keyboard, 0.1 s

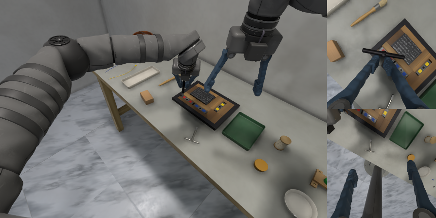R 196 307 351, 0 100 0, 99 0 -11, 124. L 92 472 570, 6 91 40, 99 0 -15, 10. Camera 1425, 0 75 66, 100 0 0

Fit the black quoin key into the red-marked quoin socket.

L> d3 w1 i3 e3 l1 x10
